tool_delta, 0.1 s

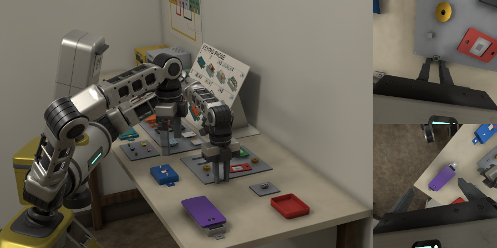R -70 638 1520, 0 100 0, 24 0 97, 110. L 68 862 1744, 0 100 0, 93 0 37, 22. Base. Camera 873, -2 36 93, 100 5 0

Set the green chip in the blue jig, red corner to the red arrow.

L500500500500500500492 B500500500
